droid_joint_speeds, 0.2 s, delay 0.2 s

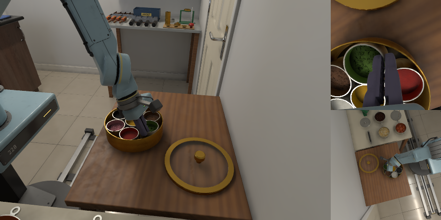R joints -21 38 -21 121 62 2 143, 566 15 60, 39 -14 -91, -31 -95 1, 3. Torso joints 520. Base. Camera 649 -412 450, -4 81 -59, 100 8 4

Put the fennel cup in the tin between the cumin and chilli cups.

[0.18, 0.03, 0.24, 0.01, 0.03, -0.17, 0.02, 1.00, 0.000, 0.000, 0.000, 0.00]
